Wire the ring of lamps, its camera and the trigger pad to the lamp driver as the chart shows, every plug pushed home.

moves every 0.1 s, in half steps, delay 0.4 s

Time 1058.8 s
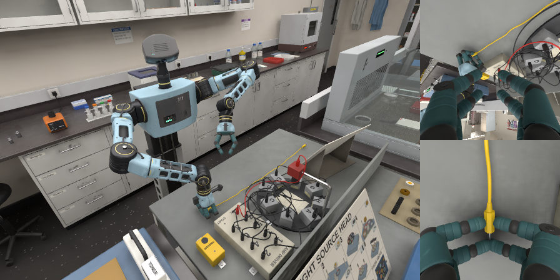C531 R486691410501600499553499415007t519488608i519511608m481505607r481494607e415607407 L512637451495578437600500493023t518520631i519480631m481480631r481520631e552572549

R502476506
R502478506
R501484504
hold
hold
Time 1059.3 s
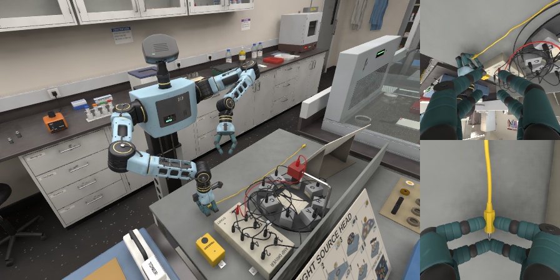C531 R487686410501600499553499415007t519488608i519511608m481505607r481494607e414605407 L512637451495578437600500493023t518520631i519480631m481480631r481520631e552572549

hold
hold
Re497526503
Re488558508
Re484580514
Re486586522
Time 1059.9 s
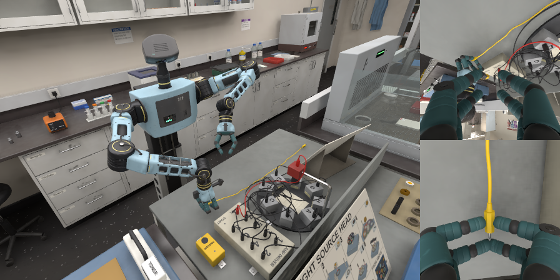C531 R487684411501600499553499415007t519488608i519511608m481505607r481494607e414604407 L512637451495578437600500493023t518520631i519480631m481480631r481520631e552572549

Re490584527
R498500501e494584534
Re501582540
Re505580547
Re509576552
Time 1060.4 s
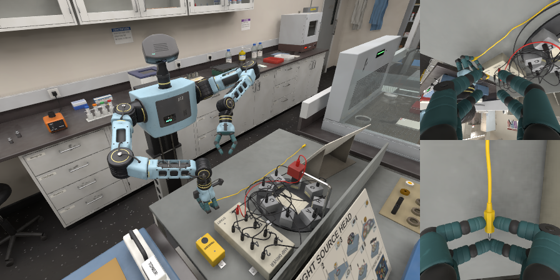C531 R487684411500600500553499415007t519488608i519511608m481505607r481494607e411616409 L512637451495578437600500493023t518520631i519480631m481480631r481520631e552572549

R494488502503504490500e493560541
R491470503507508477500
R489456504507510466500
R487450504510510461500
R486450503511510458500
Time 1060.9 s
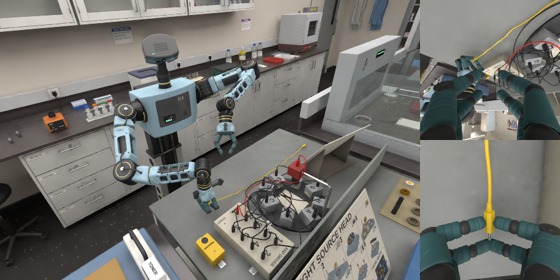C531 R487683411501600500553500415007t519488608i519511608m481505607r481494607e410637420 L512637451495578437600500493023t518520631i519480631m481480631r481520631e552572549

R485450499511510458500
R484450495511512458500
R483450493511512458500
R482450491511512458500
R482452489513510458500
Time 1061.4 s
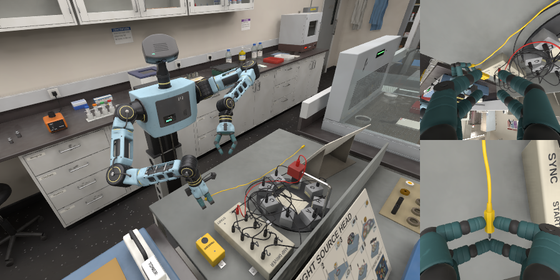C531 R485675411525597506546493411007t519488608i519511608m481505607r481494607e398640420 L512637451495577437600500493023t518520631i519480631m481480631r481520631e552572549

R482452489513510458500
R482452489511510458500
R482450489511512458500
R484450489511512458500
R484448489513512458500
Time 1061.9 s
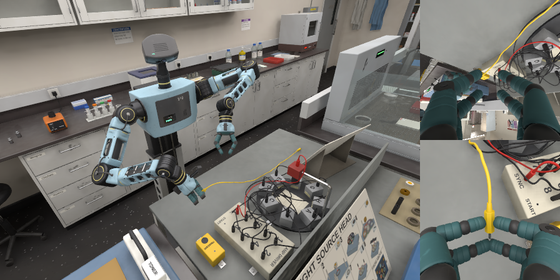C531 R482663409555583510534489407007t519488608i519511608m481505607r481494607e382640424 L512637451495577437600500493023t518520631i519480631m481480631r481520631e552572549

R486444490511510458500
R486438490510510461500
R489430491509510463500
R489422491510508467500
R490416491509508470500
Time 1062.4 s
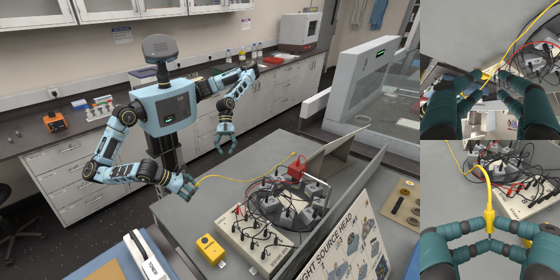C531 R479652406579560511522489403007t519488608i519511608m481505607r481494607e369641431 L512637451495578437600500493023t518520631i519480631m481480631r481520631e552572549

R491410492507508470500
R493408492507508470500
R492408494507506472500
R492408494507506472500
R491406492507506472500
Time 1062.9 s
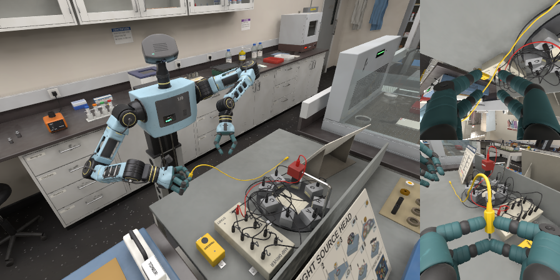C531 R476635403593536508512492401007t519488608i519511608m481505607r481494607e365643437 L512637451495578437600500493023t518520631i519480631m481480631r481520631e552572549

R491406492507508472500
R492410494506508475500
R492412496506506479500
R492412501503506484500
R491414505502506489500
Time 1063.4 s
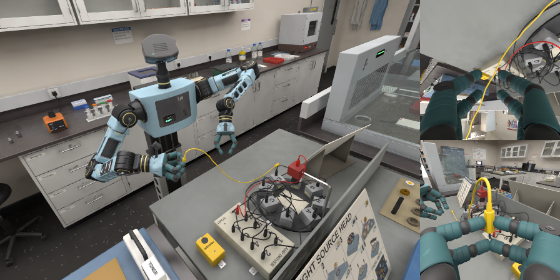C531 R475614401599516504505496400007t519488608i519511608m481505607r481494607e367645437 L512637451495578437600500493023t518520631i519480631m481480631r481520631e552572549

R492416509500506494500
R492418509
R493418511499504498500
R492418509499506498500e509462459
R493420511500506500500e516460459
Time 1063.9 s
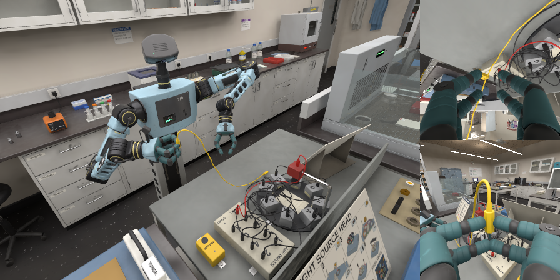C531 R473592400600501499499500400007t519488608i519511608m481505607r481494607e369641430 L512637451495578437600500493023t518520631i519480631m481480631r481520631e552572549

R493420511500506500500e514454459
R493420511e506446460
R492422509499504498500
R492426509
R492432509499504498500
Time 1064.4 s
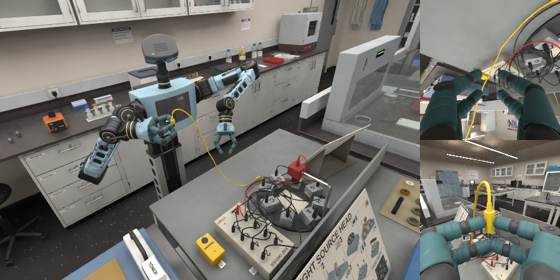C531 R471575401600500495495500400007t519488608i519511608m481505607r481494607e371633423 L512637451495578437600500493023t518520631i519480631m481480631r481520631e552572549

R494438508
R496442506
R496444506
R496444506
R496446508
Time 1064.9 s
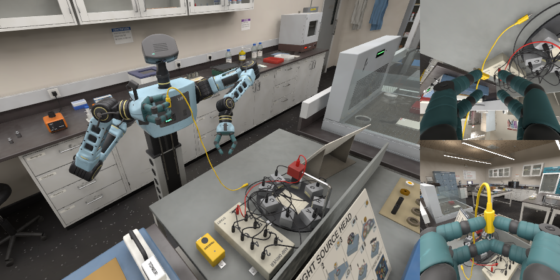C531 R470558402600500492492500400007t519488608i519511608m481505607r481494607e372620414 L512637451495578437600500493023t518520631i519480631m481480631r481520631e552572549

R496446508
R498448507
R498450507
R497464505
hold
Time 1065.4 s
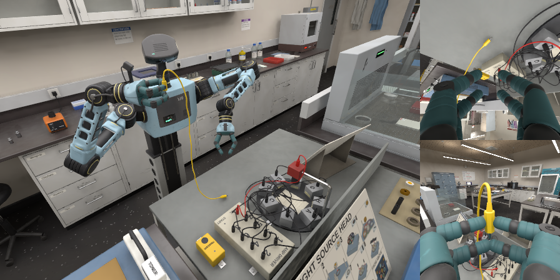C531 R469546403600500492492500400007t519488608i519511608m481505607r481494607e375610410 L512637451495578437600500493023t518520631i519480631m481480631r481520631e552572549

hold
hold
hold
R499498504
hold
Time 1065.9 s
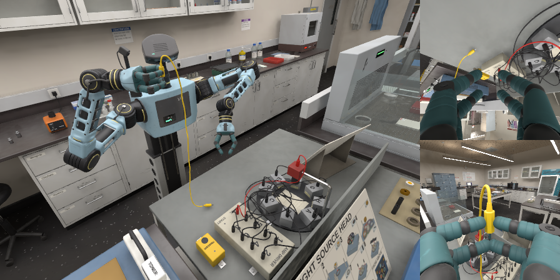C531 R469536404600500492492500400007t519488608i519511608m481505607r481494607e379604407 L512637451495578437600500493023t518520631i519480631m481480631r481520631e552572549

hold
hold
R499486503
R497474505
R497466505
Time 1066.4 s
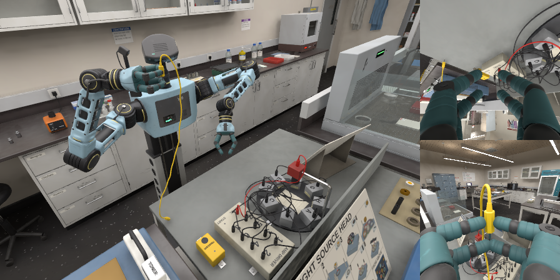C531 R469536404600500492492500400007t519488608i519511608m481505607r481494607e379604407 L512637451495578437600500493023t518520631i519480631m481480631r481520631e552572549

R498464507
R499466504
R497466505
R497468505
R497468505
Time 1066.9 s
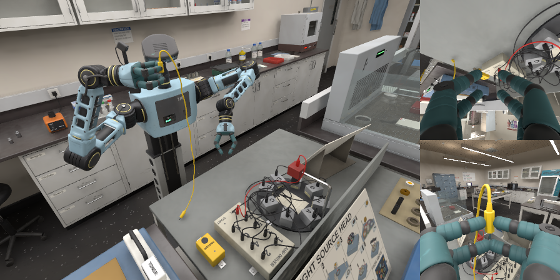C531 R469533404600500492492500400007t519488608i519511608m481505607r481494607e381601407 L512637451495578437600500493023t518520631i519480631m481480631r481520631e552572549

R497478505
hold
R499496504
hold
hold
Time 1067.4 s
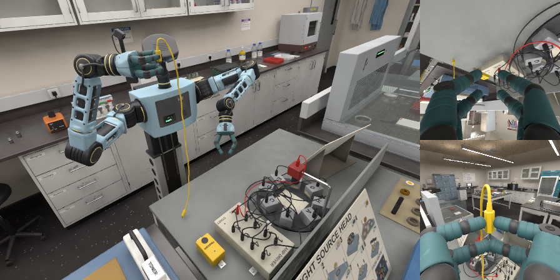C531 R468525404600500492492500400007t519488608i519511608m481505607r481494607e385596405 L512637451495578437600500493023t518520631i519480631m481480631r481520631e552572549

hold
hold
hold
hold
hold
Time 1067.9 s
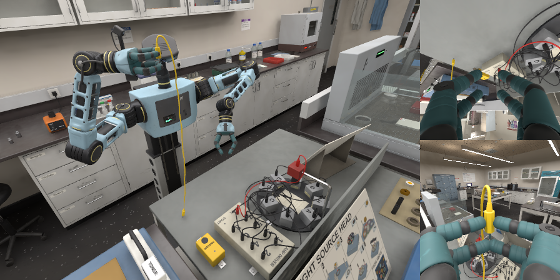C531 R469524404600500492492500400007t519488608i519511608m481505607r481494607e385595405 L512637451495578437600500493023t518520631i519480631m481480631r481520631e552572549

hold
L471510482500504500500
L442522465500506500500
L422528450500510500500
L416530446500510500500
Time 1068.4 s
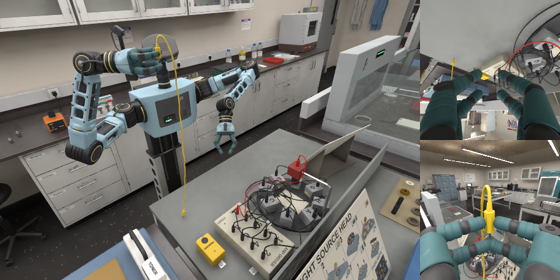C531 R469524404600500492492500400007t519488608i519511608m481505607r481494607e385595405 L512637451495578437600500493023t518520631i519480631m481480631r481520631e552572549

L414530447498510501500
L416530450498510501500e465512402
L421530453498510501500
L428534455498508501500
L434538455498508501500
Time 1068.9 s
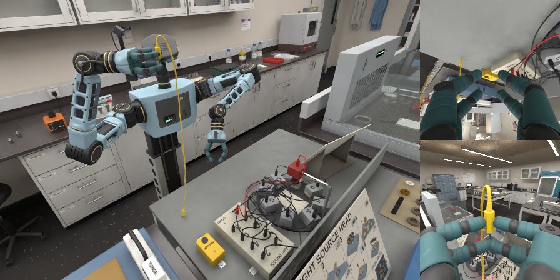C531 R468524404600500491491500400007t519488608i519511608m481505607r481494607e385595405 L496643440492578438599500487023t518520631i519480631m481480631r481520631e548573528

L443540456
L450544458498506501500
L455546460
L457548462498504501500
R500498506 L460548463
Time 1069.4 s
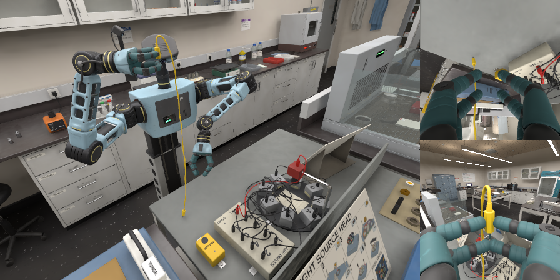C531 R468524404600500491491500400007t519488608i519511608m481505607r481494607e385595405 L480651429488578439598500481023t518520631i519480631m481480631r481520631e540578509

L460548463498504501500
L460548463e454536458
L457548462498504501500
L463546464
L473530477
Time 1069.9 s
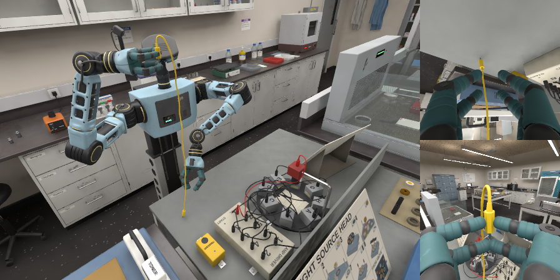C531 R468524404600500492492500400007t519488608i519511608m481505607r481494607e385595405 L471663419486578439598500478023t518520631i519480631m481480631r481520631e531587498

hold
L498502501
hold
hold
hold
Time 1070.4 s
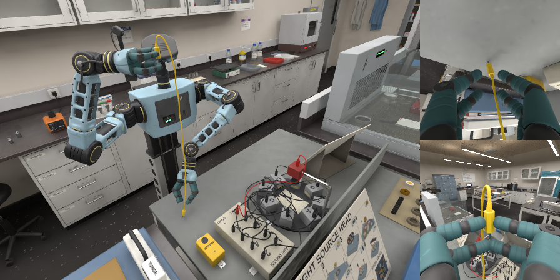C531 R468524404600500492492500400007t519488608i519511608m481505607r481494607e385595405 L464671412485578439597501476023t518520631i519480631m481480631r481520631e523593492

hold
hold
hold
L501498504
hold
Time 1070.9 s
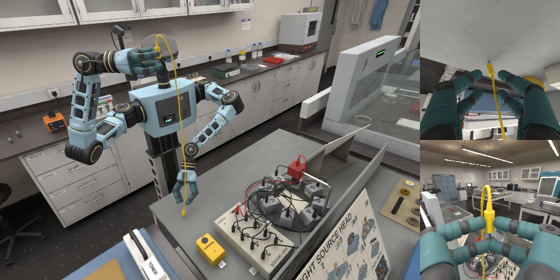C531 R468524404600500492492500400007t519488608i519511608m481505607r481494607e385595405 L464671412485578439597500476023t518520631i519480631m481480631r481520631e523594491

hold
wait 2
L503504497494500513500
L506510492489500525500
L509514489487500532500
L509514489489500529500
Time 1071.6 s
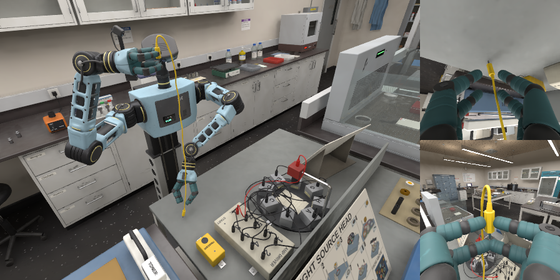C531 R468524404600500492492500400007t519488608i519511608m481505607r481494607e385595405 L464671412485578439597500476023t518520631i519480631m481480631r481520631e523594491

L504512488491500522500
L499512485492500515500
L494510483
L492508484
L492508484
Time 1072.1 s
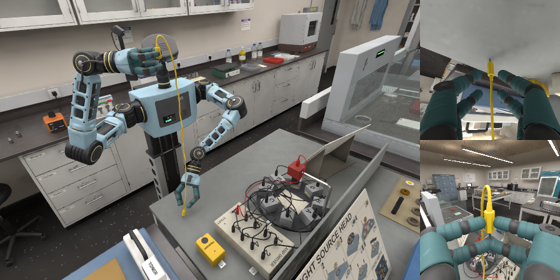C531 R469524404600500492492500400007t519488608i519511608m481505607r481494607e385595405 L465673409471569433596516476023t518520631i519480631m481480631r481520631e528602495

L493506485
L497504491
hold
hold
L499498503
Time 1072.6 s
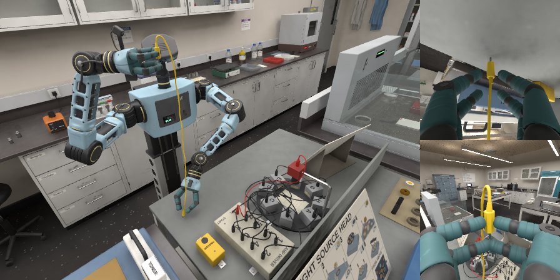C531 R468524404600500492492500400007t519488608i519511608m481505607r481494607e385595405 L463676404468566432595520475023t518520631i519480631m481480631r481520631e527606495

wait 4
Lt500495500i500505500m500504500r500495500
hold
Lt500494500i500505500m500504500r500495500
Lt500494500i500505500m500504500r500495500
Lt500494500i500505500m500504500r500495500
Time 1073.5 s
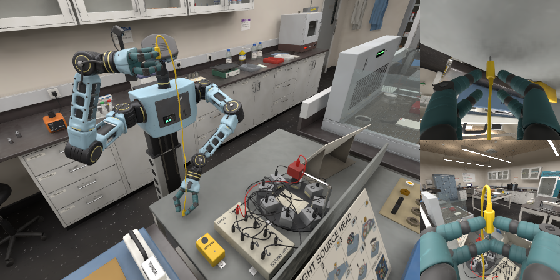C531 R468524404600500492492500400007t519488608i519511608m481505607r481494607e385595405 L463676403468566432595520475023t518519631i519480631m481480631r481520631e525607494

Lt500499500i500501500m500504500r500495500
Li500500499m500504500r500495500
Lm500504500r500495500
Lm500504500r500495500
Lm500504500r500495500
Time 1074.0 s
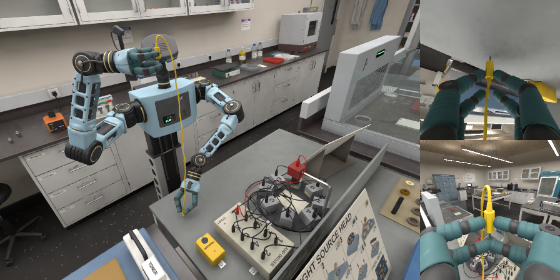C531 R468524404600500492492500400007t519488608i519511608m481505607r481494607e385595405 L463676403468566432595520475010t518512632i519485632m481486631r481512631e525607494

Lm500504500r500497500
Lm500504500
Lt500492497i500510496m500509496r500490495
Lt500482491i500525488m500524486r500475485
Lt500474484i500537476m500534473r500464471
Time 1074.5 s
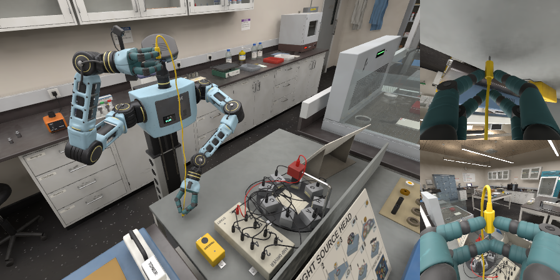C531 R468524404600500492492500400007t519488608i519511608m481505607r481494607e385595405 L463676403468566432595520475012t518513632i519485631m481491631r481506631e525607494

Lt500474484i500538474m500535472r500464470
Lm500535472
Lt501476486
hold
hold
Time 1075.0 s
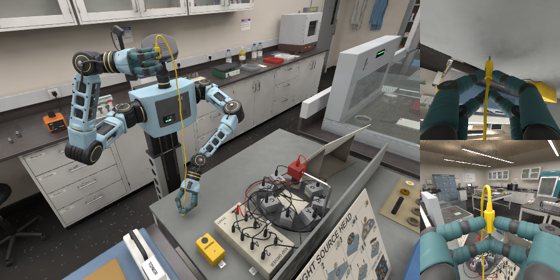C531 R468524404600500492492500400007t519488608i519511608m481505607r481494607e385595405 L463676403468566432595520475006t518509630i519486630m481494630r481504630e525607494

hold
hold
hold
hold
R520508483 L501480504
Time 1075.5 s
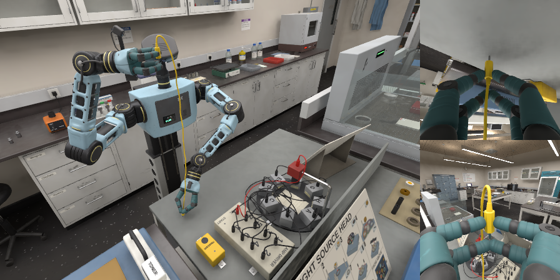C531 R468524404600500492492500400007t519488608i519511608m481505607r481494607e385595405 L463676403468566432595520475006t519509630i519486630m481494630r481504630e525607494

R537518460 L501460504500498500500
R551526445 L508444499503494495500
R551526445 L517440494506488487500
R536518463 L525438492510482480500t499478487
L530438490513478477500e474424486
L536442488513478477500e470430487
L544448485512478479500
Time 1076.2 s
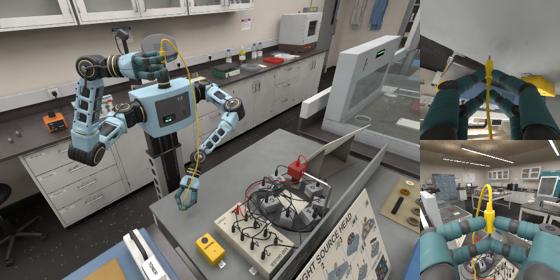C531 R474527398600500492492500400007t519488608i519511608m481505607r481494607e388596405 L463671403470566432595519477003t519507629i519488630m481494630r481504630e526602494

L553460482509480482500
L561474479506482487500
L566486476502484493500
L569492474501486497500
L570496476500488500500t500479488i501537474
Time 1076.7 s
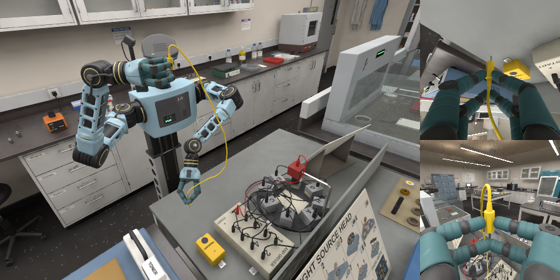C531 R478529393600500492492500400007t519488608i519511608m481505607r481494607e391598405 L471658400492576435600505493003t518507629i519488630m481494630r481504630e521587491

L570498476500488500500
L570498476499488498500
L572498476499486498500e499512498
L572498476498486501500e499512496
L566498478498488501500
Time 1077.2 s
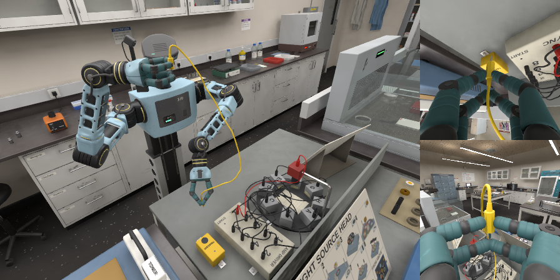C531 R478529393600500492492500400007t519488608i519511608m481505607r481494607e391598405 L486655394503578437600500505003t518507629i519488630m481494630r481504630e522586491

L545498485
L521498495
hold
hold
hold
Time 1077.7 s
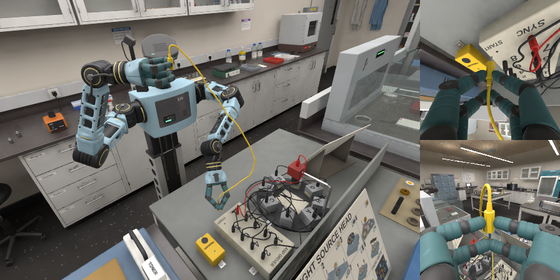C531 R478529393600500492492500400007t519488608i519511608m481505607r481494607e391598405 L504655387510578438599500516004t518508630i519488630m481494630r481504630e523589491

hold
hold
R502498506
hold
hold
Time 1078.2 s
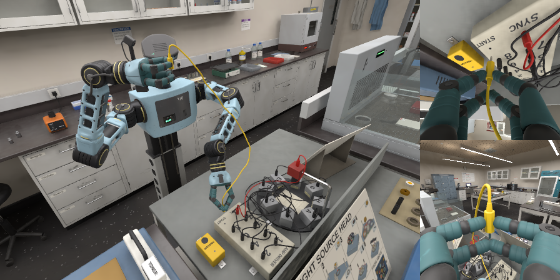C531 R478529393600500492492500400007t519488608i519511608m481505607r481494607e391598405 L506655387510578438599500516005t518509630i519488630m481494630r481504630e523590491

hold
hold
hold
hold
hold
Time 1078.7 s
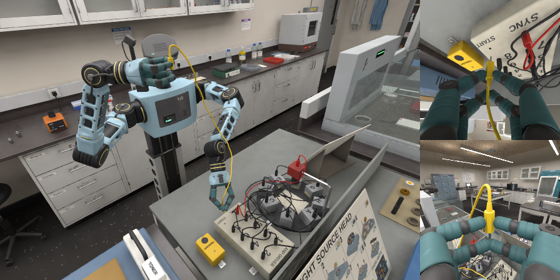C531 R478529393600500492492500400007t519488608i519511608m481505607r481494607e391598405 L506655387510578438599500516006t518510630i519488630m481494630r481504630e523590491

hold
hold
hold
hold
hold
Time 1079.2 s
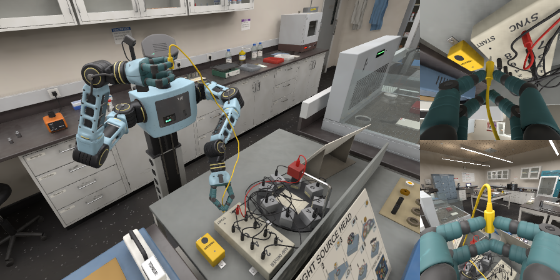C531 R478529393600500492492500400007t519488608i519511608m481505607r481494607e391598405 L505655387510578438599500516006t518510630i519488630m481494630r481504630e523590491

hold
hold
hold
hold
hold
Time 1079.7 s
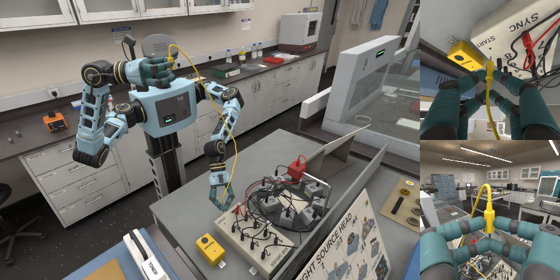C531 R478529393600500492492500400007t519488608i519511608m481505607r481494607e391598405 L505655387510578438599500516006t518510630i519488630m481494630r481504630e523590491

Lt500475486i501537473
hold
hold
hold
hold
